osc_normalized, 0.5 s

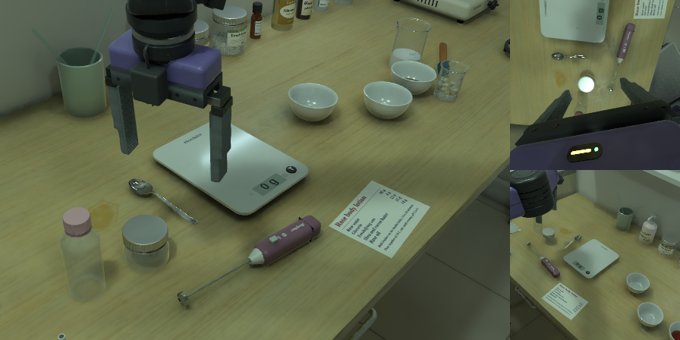R 660 485 929, 6 -4 -100, -44 -90 1, 110. Camera 98 449 1335, 79 -9 -60, -6 -100 7

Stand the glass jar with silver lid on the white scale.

[0.002, 0.251, -0.372, -0.005, -0.021, -0.092, -1.00]
